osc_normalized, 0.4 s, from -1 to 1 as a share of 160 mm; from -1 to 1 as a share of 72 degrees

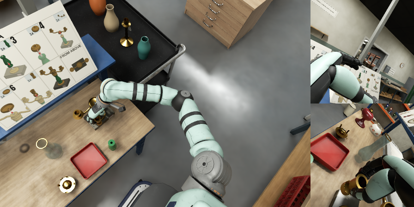R 517 -189 1021, 0 0 -100, 33 94 0, 18, tips 13 24 104, 20 56 105, 6 55 105. L 432 228 1434, -3 -100 -6, -96 4 -27, 81, tips 13 10 103, 18 -89 104, 3 -89 105. Base. Camera 188 -22 1952, 17 -39 -91, -80 -59 11

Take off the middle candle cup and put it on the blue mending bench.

[-0.060, 0.053, -0.277, 0.003, 0.002, -0.204, 0.92, 0.000, 0.000, 0.000, 0.000, 0.000, 0.000, 0.000, 0.000, 0.000, 0.000, 0.000, 0.000, 0.000, 0.000, 0.000, -1.00, 0.000, 0.000, 0.000, 0.000, 0.000, 0.000, 0.000, 0.000, 0.000, 0.000, 0.000, 0.000]
